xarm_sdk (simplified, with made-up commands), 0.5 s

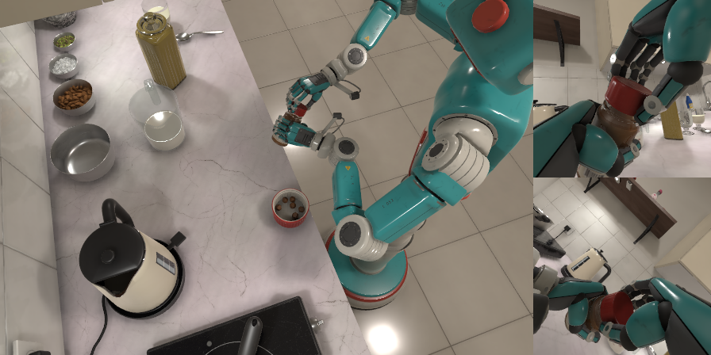R 356 76 1100, 26 61 -75, 45 61 65, 32, tips 10 11 82, 14 52 82, 2 53 82, -8 46 80, -18 48 72. L 387 91 1062, 83 -43 -37, -56 -55 -61, 13, tips 10 -15 79, 14 -39 80, 3 -37 80, -8 -42 79, -18 -49 72. Camera 182 581 1807, 21 -40 -89, -90 -44 -1
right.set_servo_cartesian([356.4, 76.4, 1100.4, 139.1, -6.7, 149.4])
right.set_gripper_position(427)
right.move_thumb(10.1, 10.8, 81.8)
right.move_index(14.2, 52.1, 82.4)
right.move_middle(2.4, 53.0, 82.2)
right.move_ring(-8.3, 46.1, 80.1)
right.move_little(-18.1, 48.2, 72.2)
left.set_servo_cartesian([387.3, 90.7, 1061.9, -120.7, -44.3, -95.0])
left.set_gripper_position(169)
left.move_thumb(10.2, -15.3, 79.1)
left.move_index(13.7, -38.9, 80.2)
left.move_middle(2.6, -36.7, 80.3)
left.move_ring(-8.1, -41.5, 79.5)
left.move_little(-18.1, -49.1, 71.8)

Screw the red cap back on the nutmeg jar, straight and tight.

right.set_servo_cartesian([357.7, 76.9, 1097.1, 156.4, -31.2, 103.2])
right.set_gripper_position(233)
right.move_thumb(12.9, 40.8, 70.7)
right.move_index(13.1, 34.1, 77.7)
right.move_middle(2.9, 43.9, 80.5)
right.move_ring(-7.4, 44.4, 80.1)
right.move_little(-18.1, 48.1, 72.2)
left.set_servo_cartesian([386.9, 90.4, 1062.2, -120.9, -44.2, -94.7])
left.set_gripper_position(0)
left.move_thumb(17.8, -55.1, 53.3)
left.move_index(12.5, -17.9, 69.5)
left.move_middle(2.6, -32.7, 78.3)
left.move_ring(-8.1, -36.5, 78.5)
left.move_little(-17.4, -45.4, 71.7)
